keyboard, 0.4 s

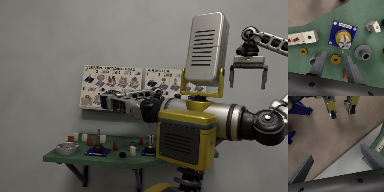R 431 -7 882, 0 100 0, -81 0 59, 110. L 77 267 1236, 0 100 1, -100 0 4, 42. Base. Camera 418, 0 7 100, 100 -5 0

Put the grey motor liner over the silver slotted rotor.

L> d48 f55 w63 q6 z24
